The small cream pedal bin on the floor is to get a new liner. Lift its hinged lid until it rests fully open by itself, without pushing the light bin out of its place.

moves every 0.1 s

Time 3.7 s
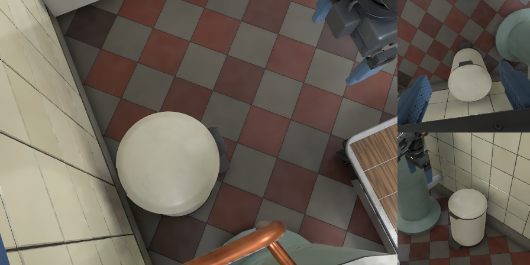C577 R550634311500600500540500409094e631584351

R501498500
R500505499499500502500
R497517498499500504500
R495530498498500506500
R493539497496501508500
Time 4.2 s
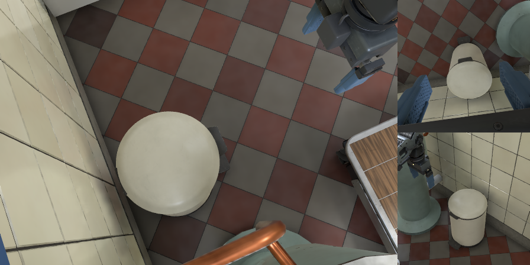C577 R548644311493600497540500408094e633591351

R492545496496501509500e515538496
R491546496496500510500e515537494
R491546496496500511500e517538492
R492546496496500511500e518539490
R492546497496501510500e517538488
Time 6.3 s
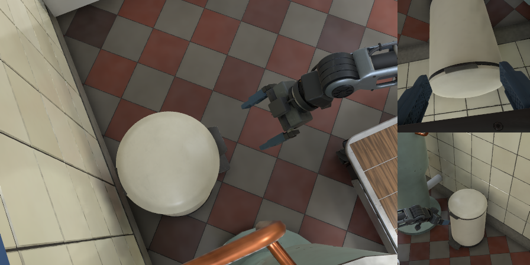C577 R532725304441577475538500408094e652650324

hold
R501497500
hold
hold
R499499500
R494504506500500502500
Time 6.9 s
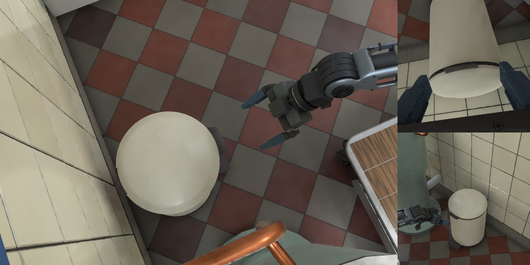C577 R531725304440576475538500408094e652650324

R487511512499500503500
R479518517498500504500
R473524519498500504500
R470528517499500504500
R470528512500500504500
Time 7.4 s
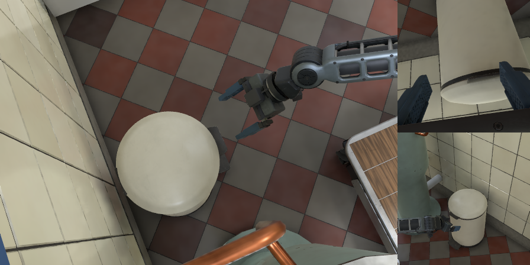C577 R517739313436571472539500408094e636652320

R475525505500500502500
R480520500
R487514498
R492507497
R496496499
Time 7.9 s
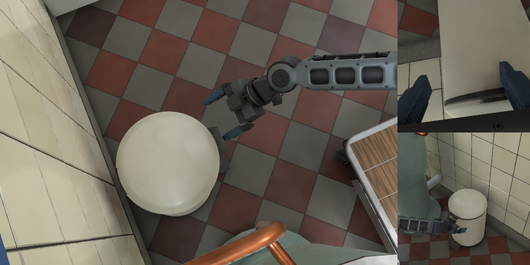C577 R509747313435571472539500408094e620655310

R499488500
R500480501e509491515
R500474500e511488519
R498466499e512486522
R496460498e511482524
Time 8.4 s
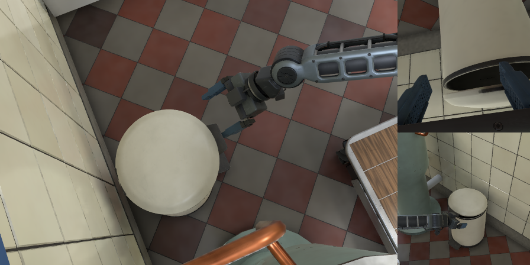C577 R508734313435571473539501408094e625650318

R492453496e506478525
R488449494e501476523
R483449492e494476519
R479451491
R475453489
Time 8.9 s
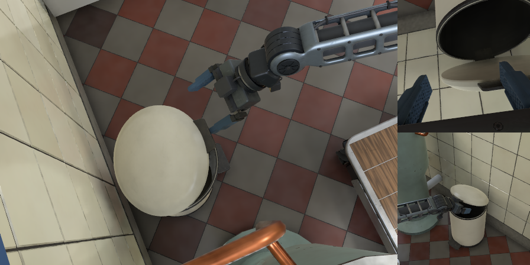C577 R499708309435571473539500408094e624637329

R472456488
R469459487e473479503
R466461485e469479500
R464465484e465481495
R461469484e463482490
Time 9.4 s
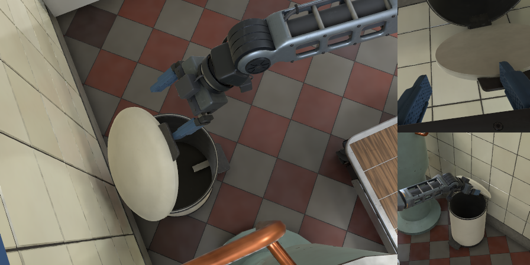C577 R481688301435571473539500408094e608626330

R459473483e460484484
R458477482e459485479
R457481481e458486474
R457485481e458488469
R462490483e463490468
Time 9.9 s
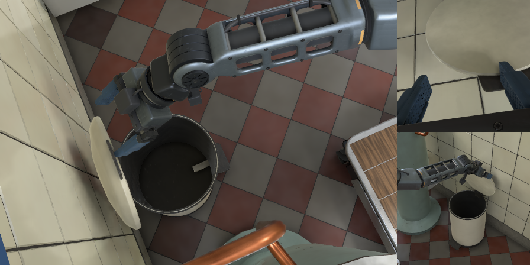C577 R457679291435571472539500408094e585618317

R468493486
R475496490
R481498492
R487499495
R492499496
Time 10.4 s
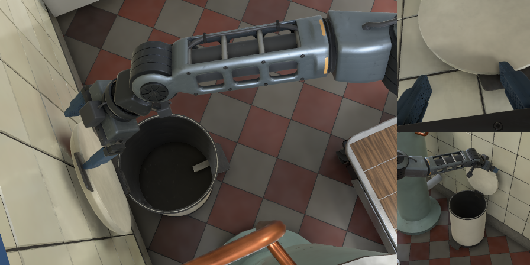C577 R445678286435571472539500408094e572615302

hold
hold
hold
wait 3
R500497501
hold
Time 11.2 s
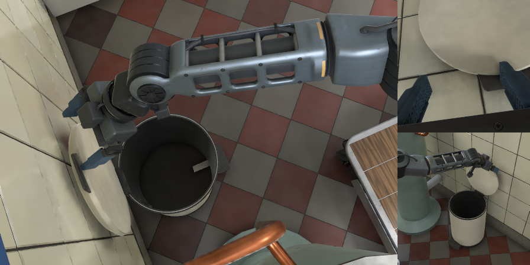C577 R445678286435571473539500408094e571615301

hold
hold
R510494504
R520490509
R531486514e531498543
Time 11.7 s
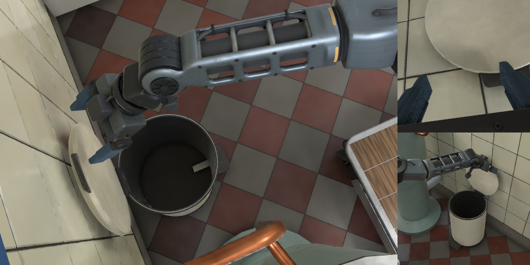C577 R450676289435571473539500408094e576615307

R539483515e538496547
R544481518e541497544
R542482516e540497537
R534486513
R525490510
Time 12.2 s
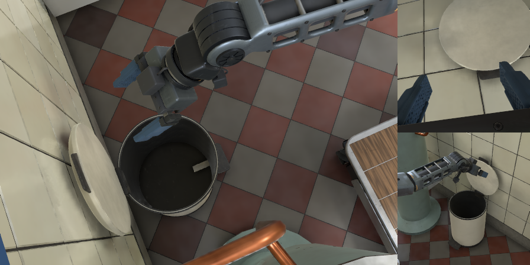C577 R471668297435571473539501408094e596614329

R514493505
hold
hold
hold
R501498500
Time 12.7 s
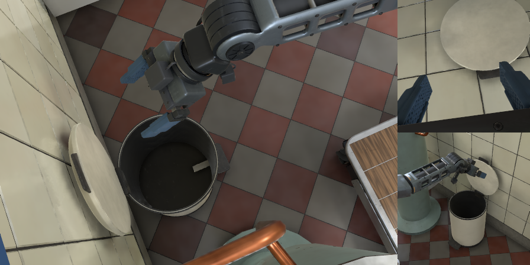C577 R473667298435571473539500408094e599614331

hold
hold
R501498499
hold
hold
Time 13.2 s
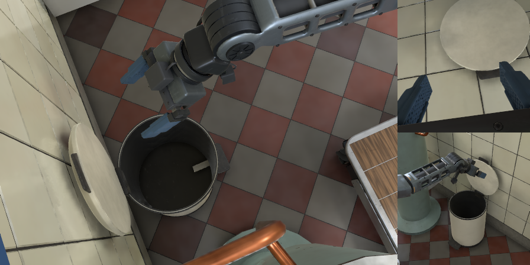C577 R473667298435571473539500408094e599614331

hold
hold
hold
hold
hold
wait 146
done
